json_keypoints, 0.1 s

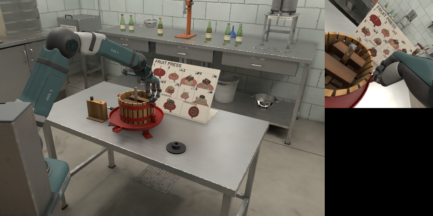R 567 -380 181, -2 -2 -100, 81 -59 -1, 3, tips 15 37 124, 21 50 124, 4 61 125. Base. Camera -631 -428 716, 90 0 -44, 0 -100 1
{"arm": {"points": [569.5, -378.1, 300.6, 557.3, -373.7, 180.7, 575.8, -387.0, 180.5], "thumb": [15.2, 37.4, 124.2], "index": [21.1, 49.6, 123.6], "middle": [4.0, 60.6, 125.4]}, "base": [0.0, 0.0, 0.000]}

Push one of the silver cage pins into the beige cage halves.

{"arm": {"points": [569.3, -378.0, 300.9, 558.1, -374.4, 181.1, 574.3, -386.2, 180.9], "thumb": [14.4, 50.7, 119.7], "index": [20.8, 49.1, 123.0], "middle": [5.0, 47.2, 119.2]}}
